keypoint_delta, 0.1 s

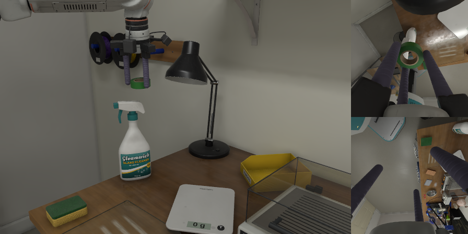R -422 1 641, 0 100 0, 16 0 99, 116. L -109 183 930, 0 99 15, 58 13 -80, 58. Camera 520, 0 31 95, 100 1 0

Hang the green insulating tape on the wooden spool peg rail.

R500500500500500500500500500 L484499542517494530526494513
